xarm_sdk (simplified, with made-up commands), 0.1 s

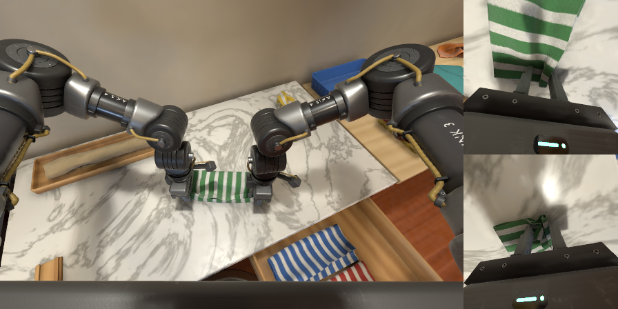R 409 -85 836, 0 0 -100, -100 4 0, 32. L 420 142 835, 1 1 -100, -100 3 -1, 32. Base. Head 0 54. Camera 121 0 1460, 58 0 -81, 0 -100 0
right.set_servo_cartesian([409.5, -84.7, 835.5, 179.9, 0.1, -92.2])
right.set_gripper_position(249)
left.set_servo_cartesian([420.1, 141.8, 835.5, -179.7, 0.3, -91.9])
left.set_gripper_position(250)
base.move(0.0, 0.0, 0.0)
head.move(0.1, 54.4)

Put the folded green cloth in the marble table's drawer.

right.set_servo_cartesian([412.5, -85.3, 833.4, 180.0, 0.1, -92.2])
right.set_gripper_position(218)
left.set_servo_cartesian([423.3, 141.9, 833.9, -180.2, 0.3, -91.9])
left.set_gripper_position(220)
head.move(0.2, 54.4)
